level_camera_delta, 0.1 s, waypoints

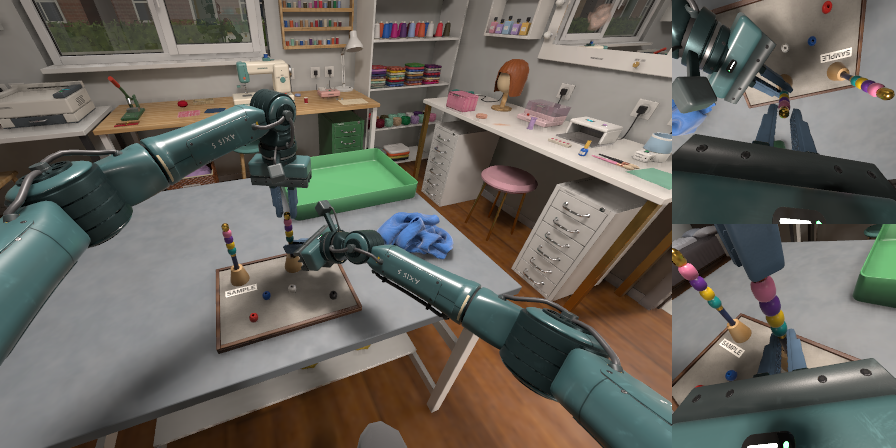R -105 443 494, -76 44 49, 54 -1 84, 10. L -107 342 495, 0 100 0, -99 0 11, 20. Base. Camera 523, 0 61 80, 100 0 0

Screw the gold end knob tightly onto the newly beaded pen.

R500500500500500500490 L501500500500420500500 B499500500
